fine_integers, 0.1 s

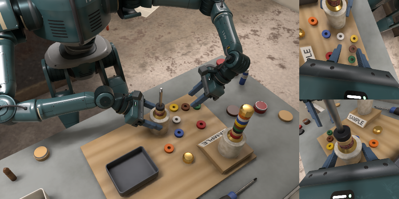R 448 167 70, 34 78 -53, 92 -40 1, 71. L 434 316 93, -21 -52 -83, -93 37 0, 46. Base. Camera 932 -81 784, -60 27 -75, 40 92 0
44795,16749,6969,-19755,-13038,-10992,7145,43427,31627,9266,14591,-21623,4507,4604,0,0,0

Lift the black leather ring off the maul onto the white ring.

44802,16752,6969,-19762,-13047,-11010,6158,45057,27785,12554,13695,-22104,4226,4604,-4,0,2
